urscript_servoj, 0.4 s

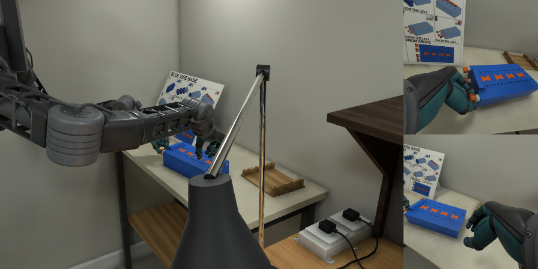R joints 72 54 -81 91 90 -43 19, 609 -184 144, -14 35 -93, 93 36 0, 20, tips 15 29 124, 24 64 125, 6 64 125, -10 40 66. L joints 11 27 -28 112 22 -65 79, 533 103 55, 11 -65 -75, -89 -40 23, 6, tips 15 -33 124, 16 -63 125, 6 -44 70, -10 -41 62. Torso joints 429. Base. Camera 271 -1178 595, 29 89 -34, 95 -31 0
servoj([1.2564, 0.9352, -1.4179, 1.5929, 1.5624, -0.7526, 0.3278]) # right
rq_move(201) # right
set_thumb([0.015, 0.029, 0.124]) # right
set_index([0.024, 0.064, 0.125]) # right
set_middle([0.006, 0.064, 0.125]) # right
set_ring([-0.010, 0.040, 0.066]) # right
servoj([0.1985, 0.4795, -0.4863, 1.9545, 0.3927, -1.1363, 1.3706]) # left
rq_move(240) # left
set_thumb([0.015, -0.033, 0.124]) # left
set_index([0.016, -0.063, 0.125]) # left
set_middle([0.006, -0.044, 0.070]) # left
set_ring([-0.010, -0.041, 0.062]) # left
set_torso([0.429])
set_base([0.000, 0.000, 0.0000])

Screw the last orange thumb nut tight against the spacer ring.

servoj([1.2565, 0.9358, -1.4178, 1.5929, 1.5630, -0.7531, 0.3270]) # right
rq_move(200) # right
servoj([0.0999, 0.4750, -0.5221, 2.0109, 0.0947, -0.9740, 1.3986]) # left
rq_move(255) # left
set_thumb([0.017, -0.051, 0.117]) # left
set_index([0.018, -0.045, 0.118]) # left
set_middle([0.006, -0.044, 0.065]) # left
set_ring([-0.010, -0.042, 0.057]) # left
